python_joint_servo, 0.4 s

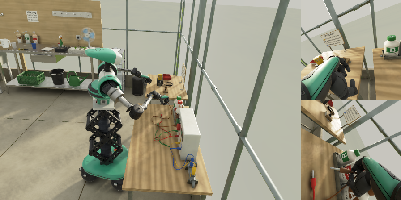R joints 55 40 -64 107 20 -55 27, 579 -79 141, 44 -14 -89, 75 59 28, 0, tips 18 44 106, 19 52 108, 7 46 62, -10 44 56, -22 42 51. L joints -7 76 6 132 40 -55 72, 473 285 204, 28 -25 -93, -93 -30 -20, 14, tips 18 -26 106, 17 -67 108, 7 -43 74, -10 -40 66, -22 -39 59. Torso joints 290. Base. Camera -21 -1800 1111, 22 86 -45, 97 -22 5
right.servo_j([0.965, 0.706, -1.120, 1.861, 0.342, -0.957, 0.469])
right.gripper.move(0.000)
right.move_thumb(0.018, 0.044, 0.106)
right.move_index(0.019, 0.052, 0.108)
right.move_middle(0.007, 0.046, 0.062)
right.move_ring(-0.010, 0.044, 0.056)
right.move_little(-0.022, 0.042, 0.051)
left.servo_j([-0.121, 1.327, 0.097, 2.313, 0.695, -0.969, 1.259])
left.gripper.move(0.014)
left.move_thumb(0.018, -0.026, 0.106)
left.move_index(0.017, -0.067, 0.108)
left.move_middle(0.007, -0.043, 0.074)
left.move_ring(-0.010, -0.040, 0.066)
left.move_little(-0.022, -0.039, 0.059)
torso.move(0.290)
base.move(0.000, 0.000, 0.000)

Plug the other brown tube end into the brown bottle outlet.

right.servo_j([0.959, 0.706, -1.121, 1.863, 0.335, -0.955, 0.473])
right.move_thumb(0.024, 0.072, 0.079)
right.move_index(0.027, 0.023, 0.079)
right.move_middle(0.006, 0.046, 0.062)
right.move_ring(-0.011, 0.044, 0.055)
left.move_thumb(0.018, -0.027, 0.106)
left.move_index(0.018, -0.067, 0.108)
left.move_little(-0.021, -0.039, 0.059)
